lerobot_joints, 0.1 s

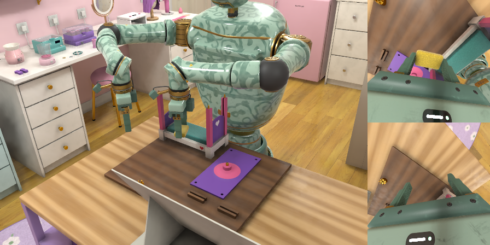R joints 110 38 -99 98 -116 101 -111, 525 -162 905, 0 0 -100, -64 -76 0, 92. L joints 110 16 -97 101 126 -101 51, 458 31 903, 1 0 -100, -91 -42 -1, 63. Torso joints 229. Base. Camera 1234 686 1501, -67 -56 -49, -61 79 -5
{"right_j1.pos": 110.0, "right_j2.pos": 37.7, "right_j3.pos": -99.5, "right_j4.pos": 98.4, "right_j5.pos": -115.6, "right_j6.pos": 100.6, "right_j7.pos": -110.9, "right_grip.pos": 83, "left_j1.pos": 109.6, "left_j2.pos": 16.1, "left_j3.pos": -97.4, "left_j4.pos": 101.4, "left_j5.pos": 126.0, "left_j6.pos": -101.1, "left_j7.pos": 50.7, "left_grip.pos": 57, "t1.pos": 228.5, "forward.pos": 0.0, "left.pos": 0.0, "turn_left.pos": 0.0}

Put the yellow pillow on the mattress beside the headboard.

{"right_j1.pos": 110.1, "right_j2.pos": 37.7, "right_j3.pos": -99.5, "right_j4.pos": 98.4, "right_j5.pos": -115.7, "right_j6.pos": 100.6, "right_j7.pos": -110.9, "right_grip.pos": 83, "left_j1.pos": 109.5, "left_j2.pos": 17.9, "left_j3.pos": -97.3, "left_j4.pos": 112.6, "left_j5.pos": 124.7, "left_j6.pos": -100.2, "left_j7.pos": 50.2, "left_grip.pos": 48, "t1.pos": 228.5, "forward.pos": 0.0, "left.pos": 0.0, "turn_left.pos": 0.0}
